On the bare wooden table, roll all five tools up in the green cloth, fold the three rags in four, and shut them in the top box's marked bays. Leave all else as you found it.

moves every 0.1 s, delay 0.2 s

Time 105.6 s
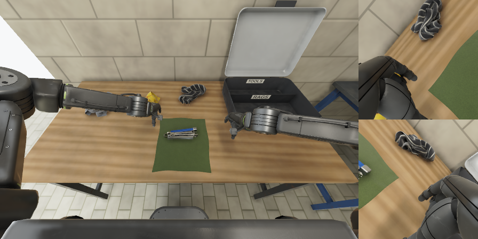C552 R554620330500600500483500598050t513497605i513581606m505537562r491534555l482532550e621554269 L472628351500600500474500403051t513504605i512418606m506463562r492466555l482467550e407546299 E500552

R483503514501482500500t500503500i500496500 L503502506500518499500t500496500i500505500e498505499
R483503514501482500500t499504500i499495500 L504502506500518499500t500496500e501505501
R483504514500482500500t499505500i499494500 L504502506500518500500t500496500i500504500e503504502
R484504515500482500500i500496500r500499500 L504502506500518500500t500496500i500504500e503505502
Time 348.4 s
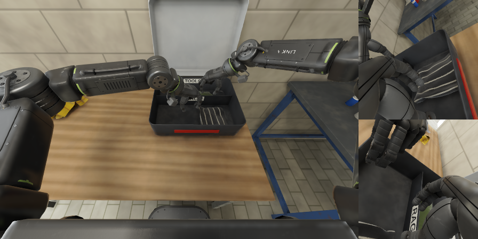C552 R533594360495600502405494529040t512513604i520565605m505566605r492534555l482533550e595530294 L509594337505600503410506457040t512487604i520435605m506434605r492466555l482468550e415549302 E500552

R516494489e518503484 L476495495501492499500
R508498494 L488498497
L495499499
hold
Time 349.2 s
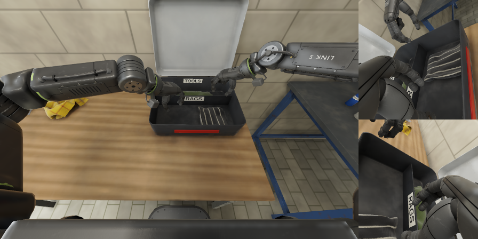C552 R542590355492600504412491547040t512513604i520565605m505566605r492534555l482533550e607528284 L495589334507600506419509443040t512487604i520435605m506434605r492466555l482468550e402548295 E500552

B500515500
B500524500
B501533500
B501540499
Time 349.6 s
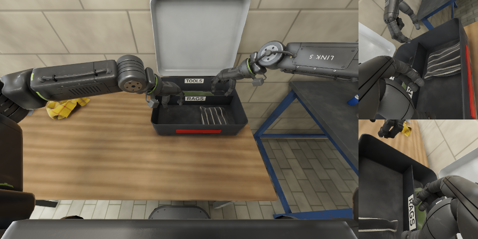C552 R542590355491600504412491547040t512513604i520565605m505566605r492534555l482533550e606528284 L494589334507600506419509443040t512487604i520435605m506434605r492466555l482468550e401548295 E500552

B501546499
B500552500
B501558500
B501562499
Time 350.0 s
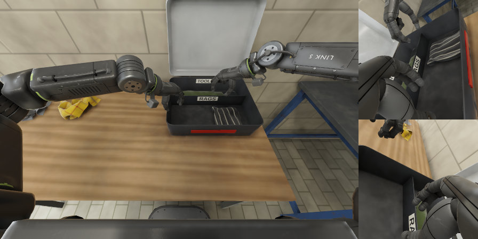C552 R542590355492600504412491547040t512513604i520565605m505566605r492534555l482533550e609528284 L495590334507600506419509443040t512487604i520435605m506434605r492466555l482468550e404548294 E500552

B501566499
B501569500
B501571500
B501572499
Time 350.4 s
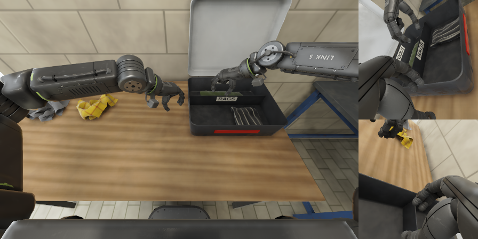C552 R542590355492600504412491547040t512513604i520565605m505566605r492534555l482533550e610528284 L495590334507600506419509443040t512487604i520435605m506434605r492466555l482468550e405548295 E500552

B501573499
B501572499
B501569499
B501566499
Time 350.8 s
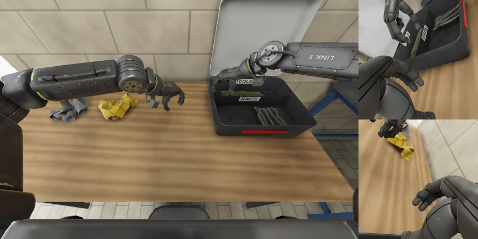C552 R542590355492600504412491547040t512513604i520565605m505566605r492534555l482533550e611528284 L495589334507600506419509443040t512487604i520435605m506434605r492466555l482468550e405548295 E500552

B501563500
B500559500
B500553500
B501547499
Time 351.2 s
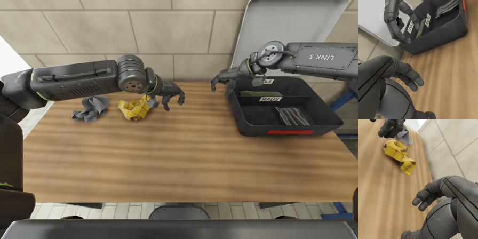C552 R543590355492600504412491547040t512513604i520565605m505566605r492534555l482533550e610528284 L495590334507600506419509443040t512487604i520435605m506434605r492466555l482468550e405548295 E500552

B501540499
B500533500
B500525500
B500517500
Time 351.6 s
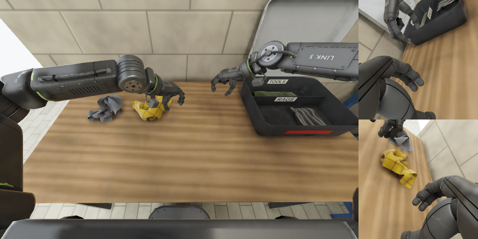C552 R543589355492600504412491547040t512513604i520565605m505566605r492534555l482533550e609528284 L495590334507600506419509443040t512487604i520435605m506434605r492466555l482468550e404548295 E500552

B500508500
hold
hold
R494502504501500499500i500499500m500499500 L499499499
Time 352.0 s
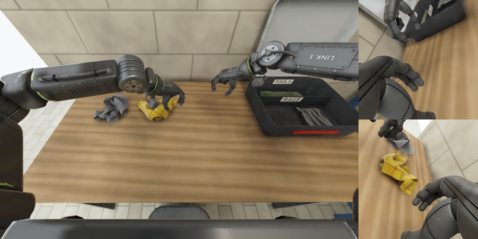C552 R543589355492600504412491547040t512513604i520565605m505566605r492534555l482533550e608528284 L495589334507600506419509443040t512487604i520435605m506434605r492466555l482468550e403548295 E500552

R483504509502499498500t500502500i500498500m500498500 L493500500t500499500
R469509517503498496500t501506500r500500499 L486500501500501500500t501494500i500502500m500502500
R461514523504498495500t500502500i500498500m500498500r499500500 L482501502t500498500
R456518527505498495500t500504500i500498500m500497500 L480501503t500496500i500502500m500502500
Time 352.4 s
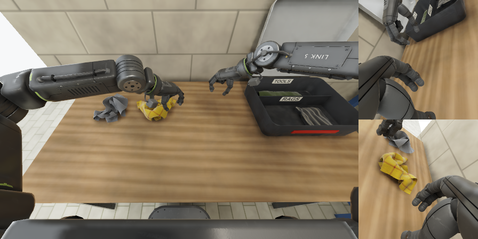C552 R540590356493600505412492546038t512514604i520564605m505564605r492534555l482533550e605528286 L494590335507600506418509443039t512487605i520435605m506434605r492466555l482468550e401548295 E500552

R456521527505498495500t501508499i500495500m500495499r500500498l500500498 L479501503499501500500t500501500
R456522527506498496500t500501500i500499500m500499500r501500500l501500500 L478502504
R457524526506498496500i500499500m500499500r500500501 L477502504499502501500t500501500m500501500
R458526526506499496500m500501500l500500501 L477503504
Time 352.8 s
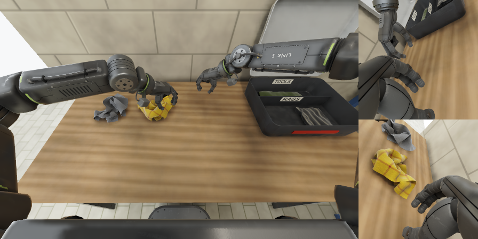C552 R527596365499600509410495544027t513521604i520561605m505560605r491534554l482533549e593528295 L488590336507600505418509444034t513484605i520437605m505437605r492466555l482468550e398548291 E500552

R460528525506499496500 L476503505500502501500
R461529524506499497500 L475504505500502501500
R463530523506499497500 L475504506499502501500
R464532522506499498500 L474505506499502501500
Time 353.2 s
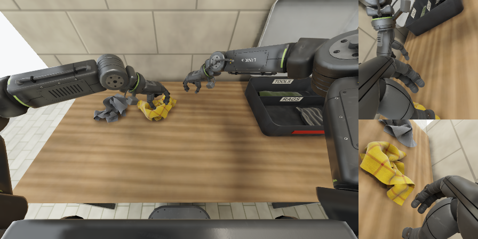C552 R514605374503599515409497542030t513518604i520561605m505561605r491534556l482533550e578533304 L480591337506600504417508445035t512484605i520437605m505437605r492466555l482468550e393549287 E500552

R465535522506499498500 L473506506499502501500
R467538522505499498500 L471507507500502501500
R469539520505499498500 L472508507500502501500e491502490
R475535516504499499500 L475507507500502501500
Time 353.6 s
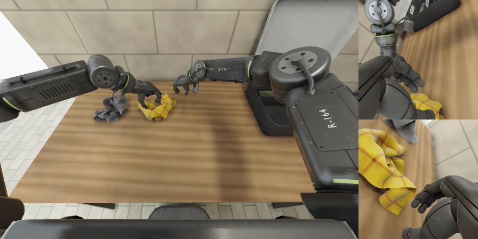C552 R502615382505598520409497540030t513518604i520561605m505561605r491534556l482533550e564543309 L472593340506600503415506447035t512484605i520437605m505437605r492466555l482468550e390551283 E500552

R481527511504499499500 L481505505
R490517506 L489503503
R496508502
L499500499
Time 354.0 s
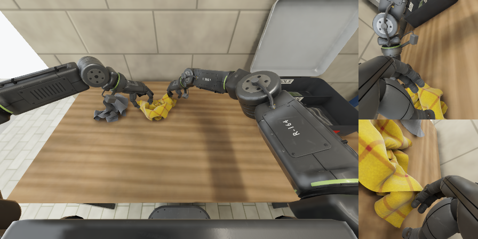C552 R494626387507597524408497539030t513518604i520561605m505561605r491534556l482533550e551556310 L464595342505600503414506449034t512484605i520437605m505437605r492466555l482468550e387551280 E500552

hold
hold
hold
hold
hold
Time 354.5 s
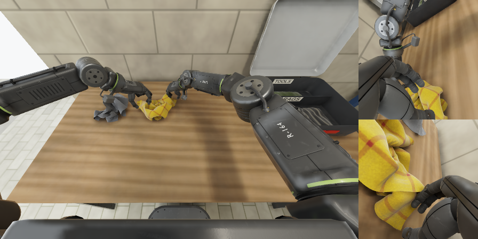C552 R493627388507597525408496539030t513518604i520561605m505561605r491534556l482533550e548559310 L463595342505600503414506449034t512484605i520437605m505437605r492466555l482468550e387552279 E500552

R502499498 L502499499
R503499498 L503499499
hold
hold
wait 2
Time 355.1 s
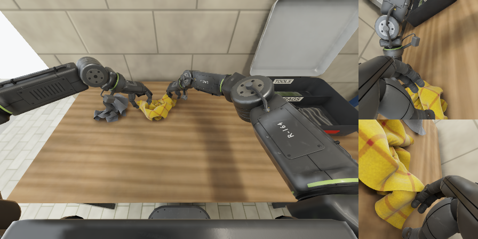C552 R493627388507597525408496539030t513518604i520561605m505561605r491534556l482533550e548559310 L463595342505600503414506449034t512484605i520437605m505437605r492466555l482468550e387552279 E500552

R499502498
R497505498
R495510499
R493513501
R493514500
R495512500
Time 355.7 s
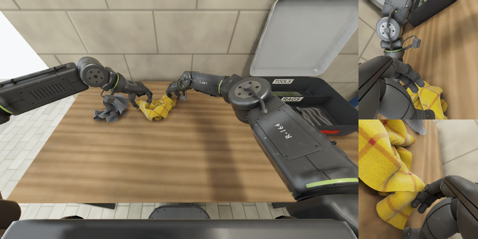C552 R492629388507597525408496539030t513518604i520561605m505561605r491534556l482533550e547561310 L463595342505600503414506449034t512484605i520437605m505437605r492466555l482468550e387552279 E500552

hold
hold
hold
R501499497500501500500
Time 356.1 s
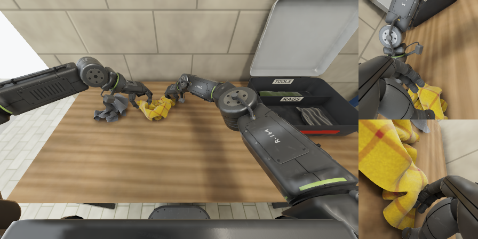C552 R490633389507597525408496539030t513518604i520561605m505561605r491534556l482533550e541567308 L463595342505600503414506449034t512484605i520437605m505437605r492466555l482468550e387551279 E500552

hold
hold
hold
hold
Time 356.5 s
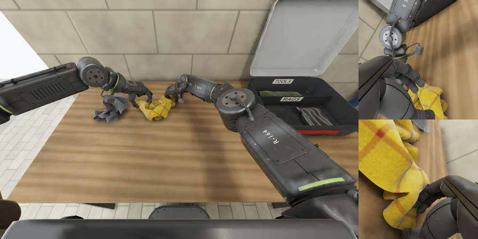C552 R490634389507597525408497539030t513518604i520561605m505561605r491534556l482533550e540567308 L463595342505600503414506449034t512484605i520437605m505437605r492466555l482468550e387551279 E500552

R502499498
R502500498
R501501498
R501502498
R501502498
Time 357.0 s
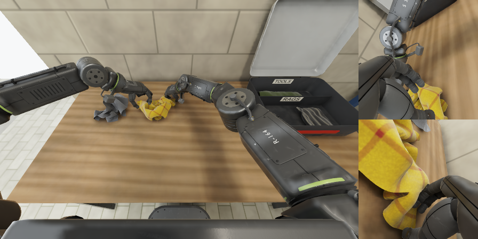C552 R490634389507597525408497539030t513518604i520561605m505561605r491534556l482533550e540567308 L463595342505600503414506449034t512484605i520437605m505437605r492466555l482468550e387552279 E500552

R502503498
R502503498i500501500
hold
R502503498500500499500i500502501
